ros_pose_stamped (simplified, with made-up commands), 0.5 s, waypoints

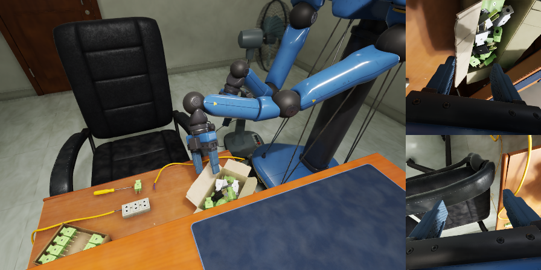R 535 -58 109, 38 13 -91, -3 99 13, 94. L 702 214 124, 2 61 -79, -58 66 49, 60. Camera 864 642 660, -25 -72 -64, -94 34 -1
right_pose: {position: {x: 0.5350, y: -0.0582, z: 0.1086}, orientation: {x: 0.000, y: 0.978, z: 0.069, w: 0.196}}
right_gripper: {position: 0.0940}
left_pose: {position: {x: 0.7018, y: 0.2137, z: 0.1235}, orientation: {x: -0.282, y: 0.903, z: 0.304, w: 0.108}}
left_gripper: {position: 0.0598}

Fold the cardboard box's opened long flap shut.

right_pose: {position: {x: 0.5349, y: -0.0578, z: 0.1088}, orientation: {x: 0.000, y: 0.978, z: 0.069, w: 0.197}}
left_pose: {position: {x: 0.6615, y: 0.2595, z: 0.1358}, orientation: {x: -0.291, y: 0.906, z: 0.285, w: 0.117}}
